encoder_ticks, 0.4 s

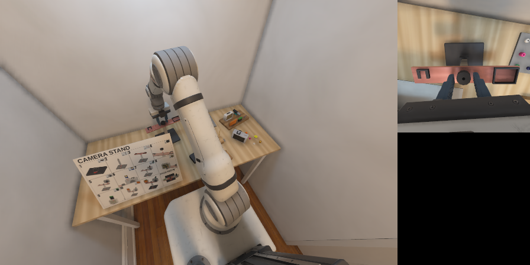R joints -10 37 95 1 47 -2, 624 105 174, 1 2 -100, 21 -98 -1, 39. Torso joints 507. Base. Camera -5 121 774, 59 -25 -77, -38 -92 0
1932,2465,3130,2060,2587,2021,39,507,0,0,2048

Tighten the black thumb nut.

1933,2465,3130,2061,2588,1445,39,507,0,0,2048
